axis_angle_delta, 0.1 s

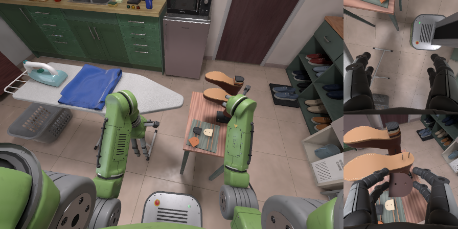R 579 -276 249, 65 -29 -70, -41 -91 0, 51, tips 18 -33 146, 18 34 146, -18 35 147, -18 -35 147. L 362 151 226, 3 -13 -99, -100 -2 -3, 126, tips 18 74 147, 18 -74 147, -18 -74 147, -18 74 147. Base. Camera 103 7 813, 56 5 -83, 9 -100 0

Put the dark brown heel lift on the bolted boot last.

right position: 2.4 -2.8 1.4; rotation: 0.00 0.01 1.00 6.5; gripper: 5.1; thumb: 0.0 0.0 0.0; index: 0.0 0.0 0.0; middle: 0.0 -0.9 -0.1; ring: 0.0 0.9 -0.1
left position: 0.0 0.0 0.0
